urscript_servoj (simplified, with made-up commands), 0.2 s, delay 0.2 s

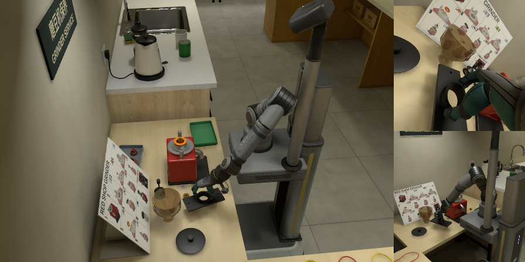R joints 74 -39 129 129 -23 20 103, 332 243 81, 1 0 -100, 95 -31 1, 50, tips 13 8 105, 20 71 106, 5 71 105. Torso joints 509. Base. Camera 433 1270 1252, -6 -78 -62, -100 8 -1
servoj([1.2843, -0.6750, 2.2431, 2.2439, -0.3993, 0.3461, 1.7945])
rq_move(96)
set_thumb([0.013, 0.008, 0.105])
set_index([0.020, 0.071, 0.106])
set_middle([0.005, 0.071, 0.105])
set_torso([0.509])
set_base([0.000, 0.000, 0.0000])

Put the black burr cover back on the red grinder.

servoj([0.9983, -0.3056, 1.8728, 2.3315, -0.6290, 0.5070, 1.6604])
rq_move(144)
set_thumb([0.014, 0.036, 0.100])
set_index([0.019, 0.057, 0.104])
set_middle([0.005, 0.056, 0.102])
set_base([0.000, 0.000, -0.0002])
